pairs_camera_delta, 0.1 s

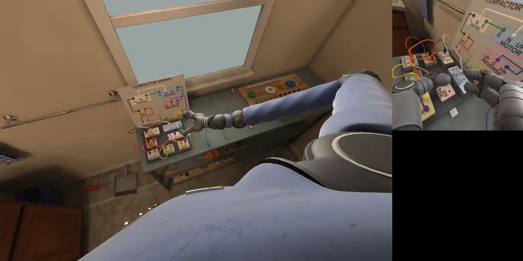R -94 -44 873, -81 -1 58, 26 -90 35, 27, tips 0 -26 159, 15 24 160, -15 24 160. Base. Head -19 58. Camera 1734, 0 -52 -85

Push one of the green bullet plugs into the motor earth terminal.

position x=+30 y=-34 z=+10 rotation rx=+9.8 ry=+6.2 rz=-14.2 grip=-1 thumb thumb_x=+0 thumb_y=+0 thumb_z=+0 index index_x=+0 index_y=+0 index_z=+0 middle middle_x=+0 middle_y=+1 middle_z=+0
